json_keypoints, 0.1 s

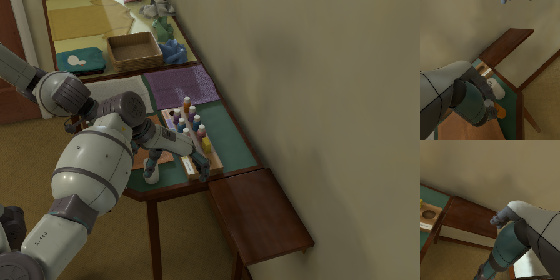R 599 -309 233, 0 0 -100, 96 -28 0, 119, tips 21 -14 152, 30 130 154, 6 130 155. L 498 -77 108, 4 -1 -100, -97 25 -4, 14, tips 21 -40 152, 30 -73 154, 6 -75 154. Base. Camera 379 -1128 1134, 26 68 -68, 94 -33 3
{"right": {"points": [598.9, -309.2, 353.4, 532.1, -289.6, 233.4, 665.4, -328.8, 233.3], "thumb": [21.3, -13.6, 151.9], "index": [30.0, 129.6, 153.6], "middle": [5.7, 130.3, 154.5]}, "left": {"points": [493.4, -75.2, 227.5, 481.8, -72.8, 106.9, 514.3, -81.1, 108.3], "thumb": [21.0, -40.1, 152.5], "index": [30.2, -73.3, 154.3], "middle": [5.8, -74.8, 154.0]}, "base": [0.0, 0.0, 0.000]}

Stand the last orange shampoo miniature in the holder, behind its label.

{"right": {"points": [598.8, -309.2, 353.3, 532.0, -289.6, 233.4, 665.3, -328.8, 233.2]}, "left": {"points": [504.8, -61.0, 246.5, 498.9, -59.8, 126.2, 518.3, -64.6, 126.9], "thumb": [21.9, -43.9, 151.5], "index": [29.9, -69.5, 153.1], "middle": [5.8, -74.1, 153.1]}, "base": [0.0, -0.1, 0.000]}
